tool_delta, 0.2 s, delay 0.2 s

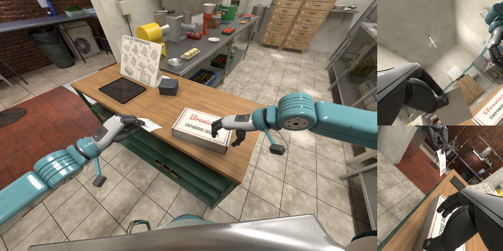R 132 384 264, -9 99 6, -86 -11 50, 60, tips 15 9 124, 21 84 125, 4 84 125. L -163 326 280, 53 56 64, -36 83 -42, 0, tips 15 -43 123, 16 -53 125, 6 -45 63. Base. Camera 557, 0 76 65, 100 0 0

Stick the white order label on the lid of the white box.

R500501500500500500501t500500500i499500500m500500501 L499500500500500500500t502491497i502512495m500500500 B490467564
